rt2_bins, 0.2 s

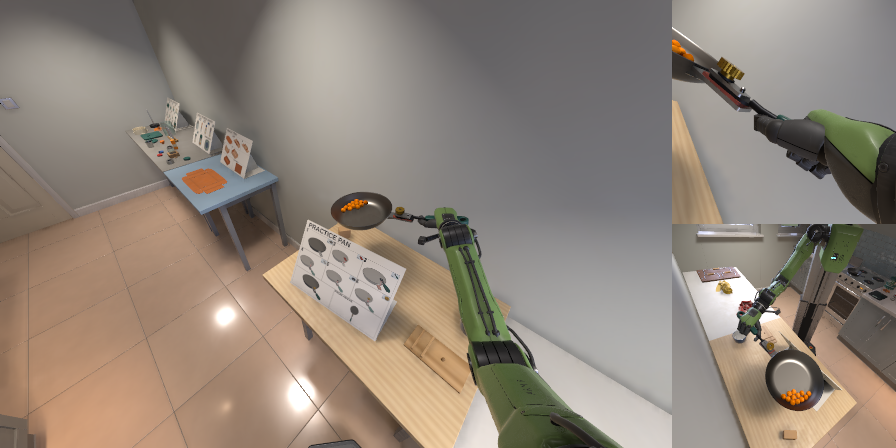R 687 -429 316, 40 -31 -86, 86 -21 47, 0, tips 74 70 85, 21 41 65, 6 40 64, -11 38 59. Base. Head -6 41. Camera 137 -10 850, 75 -7 -66, -10 -100 0

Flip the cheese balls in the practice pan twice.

0 140 152 140 125 129 139 255 129 128 126 128 128 127 129 128 127 128 128 127 128 128 128 128 128
